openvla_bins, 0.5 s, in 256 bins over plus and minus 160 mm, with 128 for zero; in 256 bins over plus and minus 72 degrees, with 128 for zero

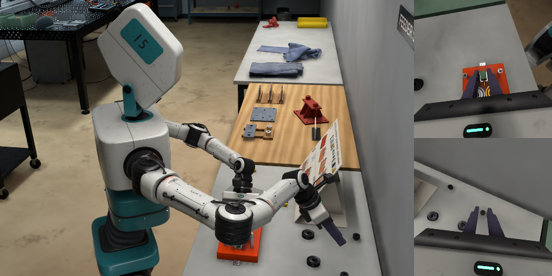R 404 305 1431, 59 70 39, 10 42 -90, 25. L 107 353 1597, -9 97 -20, -98 -5 18, 25. Base. Camera 1059, -3 -90 -43

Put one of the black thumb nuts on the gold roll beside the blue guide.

162 126 189 129 121 122 87 134 75 155 127 109 118 49 128 128 128
